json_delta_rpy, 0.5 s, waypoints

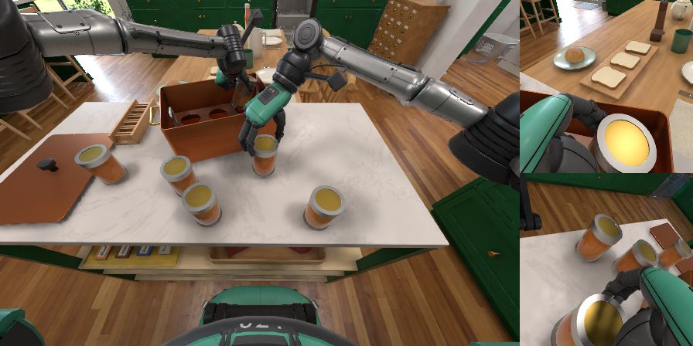R 476 -10 114, -1 0 -100, -51 86 0, 62, tips 16 8 125, 23 86 125, 6 85 125, -10 43 56, -22 42 51. L 740 60 133, 43 -37 -82, -65 -76 0, 53, tips 17 -13 125, 23 -81 125, 6 -81 125, -10 -43 56, -22 -42 51. Base. Head 0 43. Camera 152 1 416, 61 0 -79, 0 -100 0

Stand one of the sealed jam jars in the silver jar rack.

{"right": {"position": {"x": -0.8, "y": -0.3, "z": 1.2}, "rotation": {"roll": 0.1, "pitch": -0.3, "yaw": -0.5}, "grip": 0.49, "thumb": {"thumb_x": 1.8, "thumb_y": 32.7, "thumb_z": -6.0}, "index": {"index_x": -1.9, "index_y": -17.0, "index_z": -1.9}, "middle": {"middle_x": 0.1, "middle_y": -16.6, "middle_z": -3.8}, "ring": {"ring_x": -0.1, "ring_y": 0.2, "ring_z": -0.1}, "little": {"little_x": 0.4, "little_y": 0.0, "little_z": -0.1}}, "left": {"position": {"x": -1.7, "y": -0.2, "z": 66.6}, "rotation": {"roll": -0.1, "pitch": 0.0, "yaw": 0.0}, "grip": 0.40, "thumb": {"thumb_x": 2.4, "thumb_y": -33.2, "thumb_z": -8.0}, "index": {"index_x": -0.6, "index_y": 19.1, "index_z": -3.1}, "middle": {"middle_x": -0.4, "middle_y": 17.6, "middle_z": -4.0}, "ring": {"ring_x": -0.1, "ring_y": -0.3, "ring_z": -0.2}, "little": {"little_x": 0.4, "little_y": 0.0, "little_z": 0.0}}, "base": {"forward": 0.1, "left": -0.3, "turn_left": -0.1}}
